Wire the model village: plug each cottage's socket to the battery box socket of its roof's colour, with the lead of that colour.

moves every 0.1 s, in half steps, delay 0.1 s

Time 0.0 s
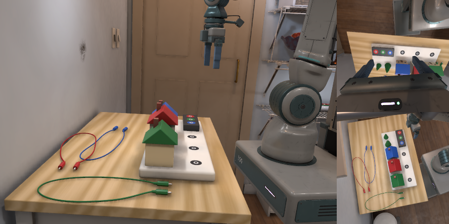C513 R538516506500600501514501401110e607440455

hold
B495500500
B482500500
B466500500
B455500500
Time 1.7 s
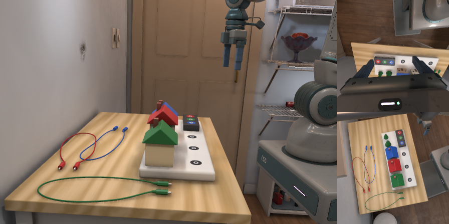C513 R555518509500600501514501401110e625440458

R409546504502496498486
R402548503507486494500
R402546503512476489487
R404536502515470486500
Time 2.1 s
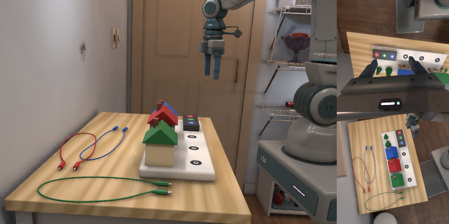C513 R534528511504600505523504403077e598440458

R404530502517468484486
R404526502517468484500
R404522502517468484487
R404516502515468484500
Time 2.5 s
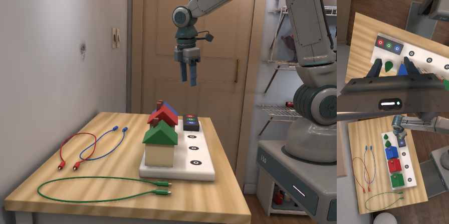C513 R517533511513598517543510410050e580444457

R402512503515466484487
R403510505517466484500
R403510505517468486493
R402516503517468486500
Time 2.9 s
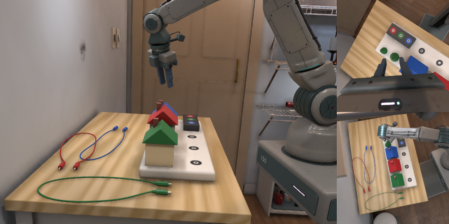C513 R494536512519592533566513426030e557455454

R405524504515468484500
R411538503517468484500
R419550503517468484500
R431564501517466484500
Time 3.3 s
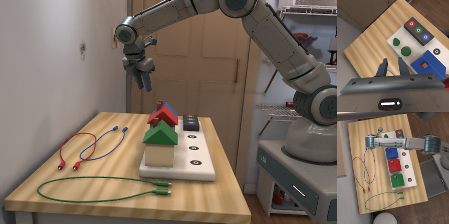C513 R477542513521586546581511442030e544465453

R439576503515466484500e444566479
R449584503515466484500
R458588503517468484500
R466590505517468486500
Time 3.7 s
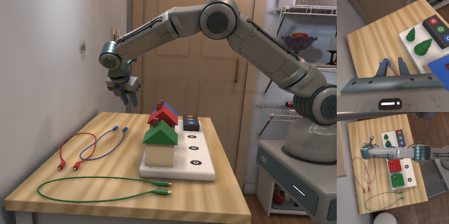C513 R464560514518577562594505467030e530483449

R473588508514472487500
R486570509508480492500
R496550509505490497500
R501524506
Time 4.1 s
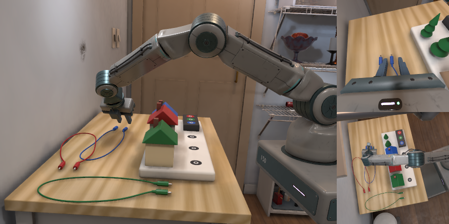C513 R460575516513571569598500481030e525492447

hold
hold
hold
hold
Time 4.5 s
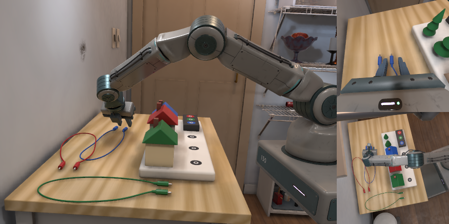C513 R460576516513571570598500481030e525493446

hold
R499502504
R497506507
R498508509
R499506506
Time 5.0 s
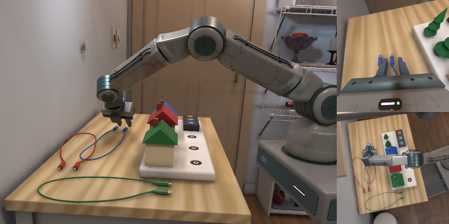C513 R460577517513571570598500481030e524493447

R499506506
R498508509
R498508509
R498508509
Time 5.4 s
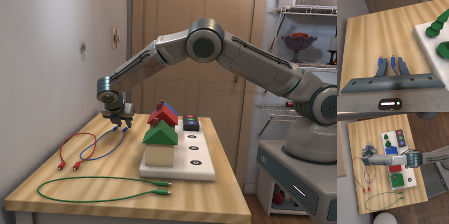C513 R460578518513571570598500481030e524494448

R499508504
R498510502
R500510502
R500510502
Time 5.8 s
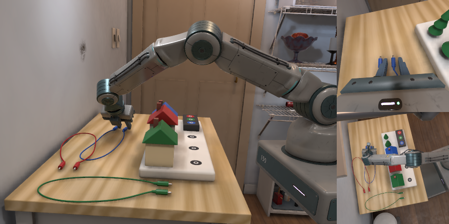C513 R459580519513571570598500481030e523496449

R500510500
R500510500
R500510500
R500510500
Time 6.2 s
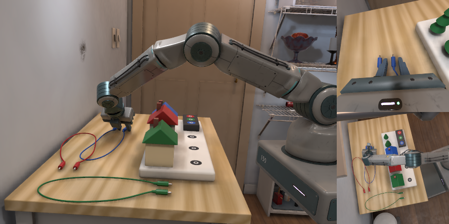C513 R459582519513571570598500481030e522497449

R500500500
hold
hold
hold
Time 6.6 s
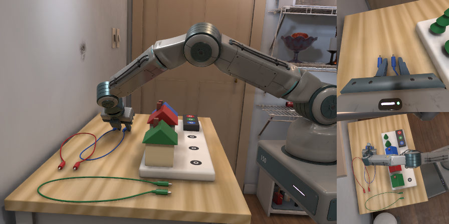C513 R459582519513571570598500481030e522497449

hold
hold
hold
R500502500500500500470
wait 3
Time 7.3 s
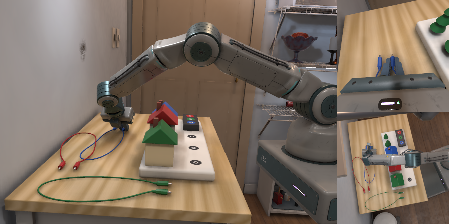C513 R459582519513571570598500481012e522497449

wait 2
R502486500498500500500
R504468499494502501500
R510438498485504505500
R519420492476506511500
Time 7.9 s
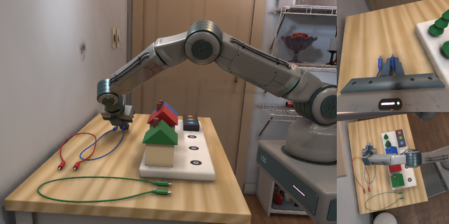C513 R460578519513573568598501480012e525492451

R530412485470508515500
R539416481467510515500
R545420480466510514500
R549422479467510515500
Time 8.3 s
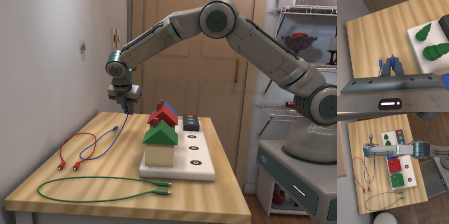C513 R466560516508586550596506474012e538472457

R552424476467510515500
R554426476465510516500
R558430475464510514500
R562434472466510514500
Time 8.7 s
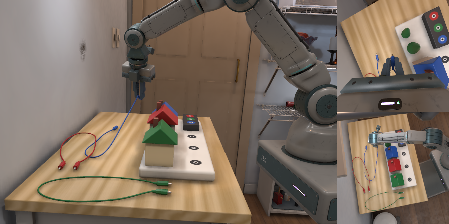C513 R477545511499596528593511466012e555456463

R567442469466510514500
R573450468467510515500
R579462466465510516500
R582476464465510516500
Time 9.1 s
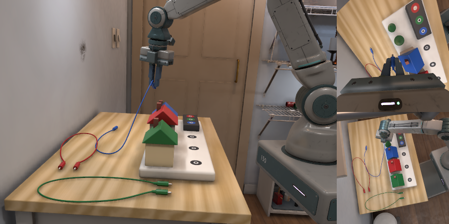C513 R489534505491599508590512458012e570448464

R584490461466510514500
R584502461466510514500
R582516464466510514500
R579530466467510515500
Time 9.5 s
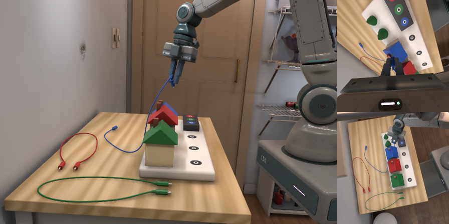C513 R508532496478596482585510448012e591441463

R565552471467510515500
R552570476467510515500
R535582484466510514500
R525588491467510515500
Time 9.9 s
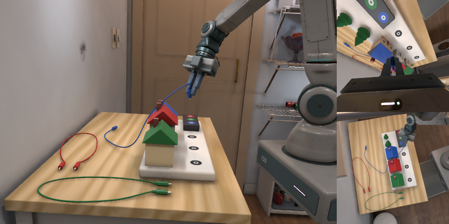C513 R521544490465586463580506440012e592441466

R515590495468508515500
R510586498472508514500
R504568499481506508500
R502546500
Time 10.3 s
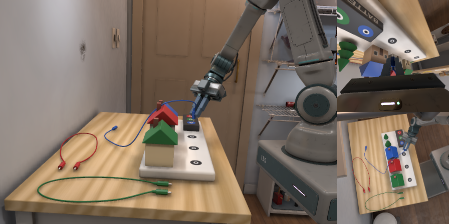C513 R524560489455573449576501435012e582446477

R502522498498500500500
hold
hold
hold
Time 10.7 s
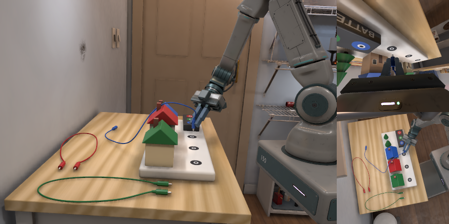C513 R524566489453571447575500434012e577449482

hold
R498508498e487504499
R495518495
R495526495
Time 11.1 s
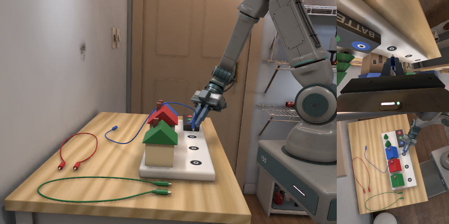C513 R524566489453571447575500434012e576450482

R498526498
R500522502
R500518500
R500516500
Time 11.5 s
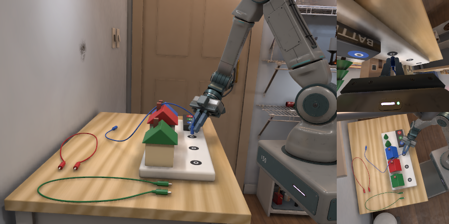C513 R524571488453571447575500434012e572452484

R500518500
R500522500
R500522500
hold
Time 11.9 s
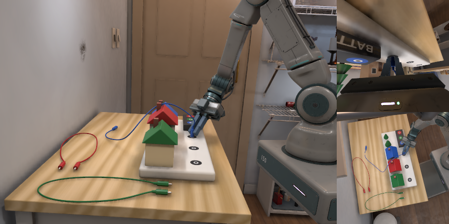C513 R524574488453570446575500434012e570454486

hold
R500510500
R500504500503500495515
R500502500503500497500
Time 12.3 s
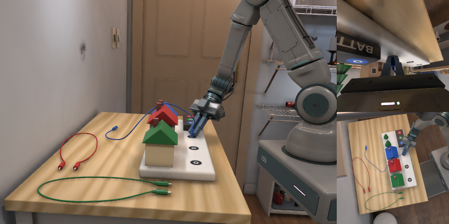C513 R524574488453570446575500434027e570454487

R500498500
hold
R500496502
R506480507
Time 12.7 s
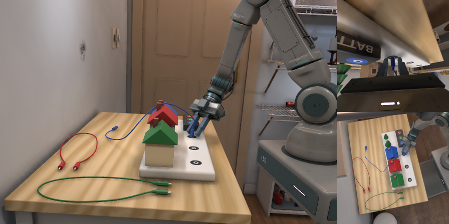C513 R524574488453570447575500434027e571454486

R511456514
R516426519
R514406519502500498500
R505398513511498494500
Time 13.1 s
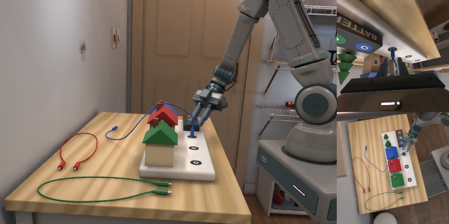C513 R526563491453571447575500434027e577449482

R494402510520494489500
R477414509528492486500
R460430513532490485503
R438450518533490483500
